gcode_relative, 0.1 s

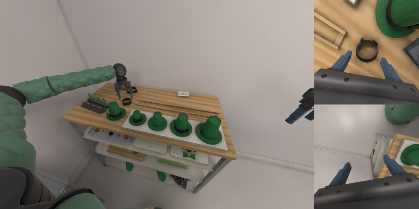R 551 -454 216, 0 0 -100, -42 91 0, 89. L 718 415 52, 0 0 -100, -36 93 0, 80. Base. Head 14 39. Camera 142 21 521, 74 19 -64, 25 -97 0

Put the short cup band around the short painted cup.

T2 G91 G1 X-0.9 Y-1.1 Z-6.6 A0.3 B0.1 C0.0 S79.6
